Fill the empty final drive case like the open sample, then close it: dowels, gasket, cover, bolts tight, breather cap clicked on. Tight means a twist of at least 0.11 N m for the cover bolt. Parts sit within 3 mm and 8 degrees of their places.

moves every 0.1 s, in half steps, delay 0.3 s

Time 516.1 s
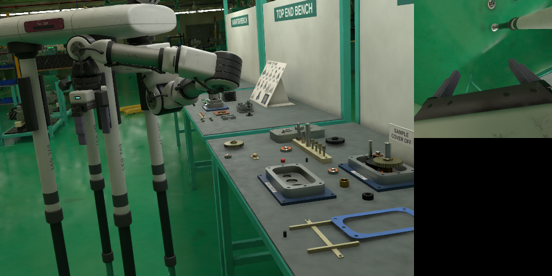C514 R419562527500600500525500597110e506526532

hold
hold
hold
hold
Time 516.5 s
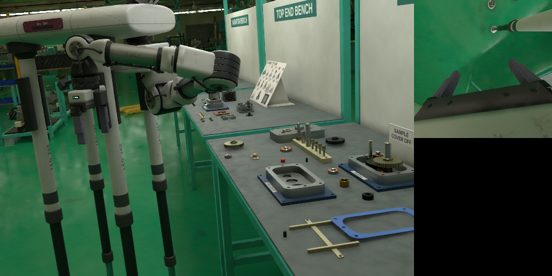C514 R419562527500600500525500597110e506526533

B495502500
B485505500
B478507500
B481506500
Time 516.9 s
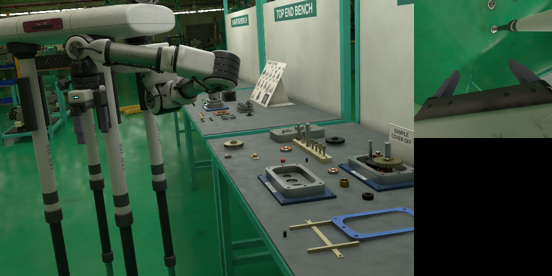C514 R419562527500600500525500597110e506526533

hold
hold
hold
hold
